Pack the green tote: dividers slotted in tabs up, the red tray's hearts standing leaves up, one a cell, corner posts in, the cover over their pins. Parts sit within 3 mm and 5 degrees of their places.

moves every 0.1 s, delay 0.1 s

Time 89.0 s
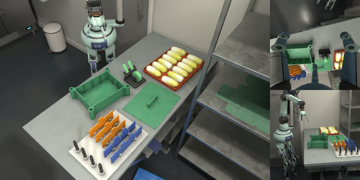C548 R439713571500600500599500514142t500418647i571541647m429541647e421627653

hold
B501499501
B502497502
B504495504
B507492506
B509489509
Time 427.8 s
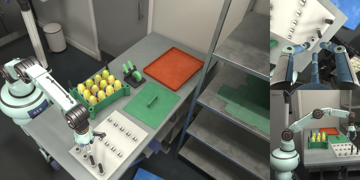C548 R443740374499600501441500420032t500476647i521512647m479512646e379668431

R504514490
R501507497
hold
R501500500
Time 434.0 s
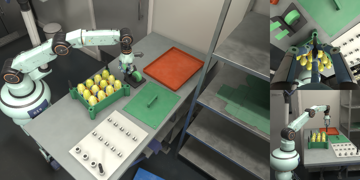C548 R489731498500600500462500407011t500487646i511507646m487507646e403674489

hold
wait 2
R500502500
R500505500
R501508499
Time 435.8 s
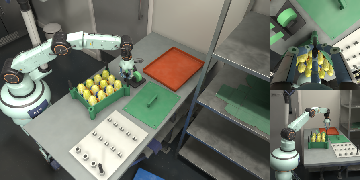C548 R489742498501600500462500407011t500487646i511507646m487507646e402673488

R500504500
R500508500
R500513500
R501516500
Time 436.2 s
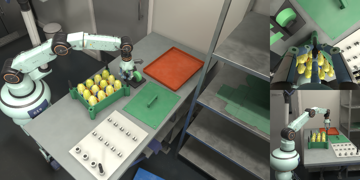C548 R489744498501600500462500407011t500487646i511507646m487507646e402673488

R501516500
R500514500
R500509500
R500505500
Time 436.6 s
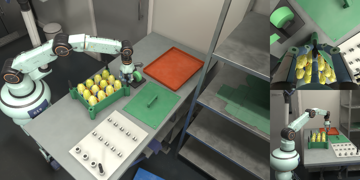C548 R489750498501600500462500407011t500487646i511507646m487507646e403675488

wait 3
Rt500507497i490495495m510494495
Rt500501500i499500500m501500500
Rt500498500i502501500m498501500
Rt500496500i503502500m497502500
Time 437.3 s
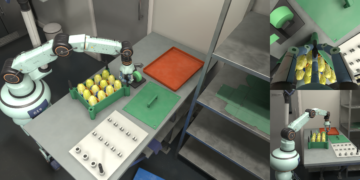C548 R489751498501600500462500407013t500486646i512507646m486508646e403675488

Rt500496499i503502499m497502499
hold
Rt500497500i503502500m499501500
Ri503501501m499500501
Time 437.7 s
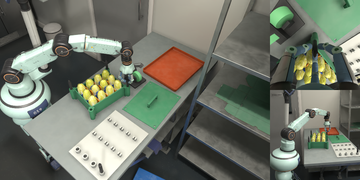C548 R489751498501600500462500407021t500482646i515509646m483510646e403675488

R500497500t500498501m499500501
R500492500
R498483499i501501500
R496473499
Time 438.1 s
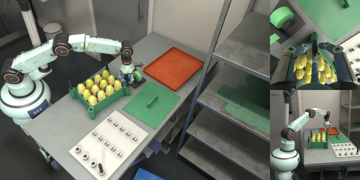C548 R489750498501600500462500407025t500480646i517510647m482510646e403675488

R488470496t500497500i503502500m497502500
R477473492
R466480488t500497500
R458487486
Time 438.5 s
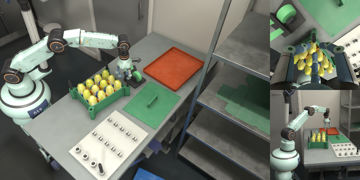C548 R484739496501600500462500407030t500477647i520511647m480511646e397665487

R454494484
R452497483
R452500484
R452502484
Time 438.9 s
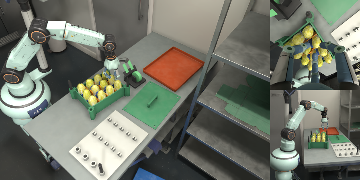C548 R467735490502600500462500407032t500476647i520512647m479512646e381647482

R452502484
R452503484
R452503484
R451504483
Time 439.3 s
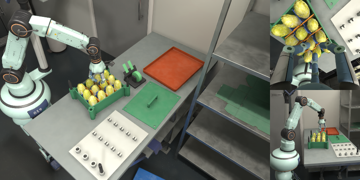C548 R444736482502600500462500407032t500476647i520512647m479512646e364636478

R456503485
R464502488
R476502492
R487501496
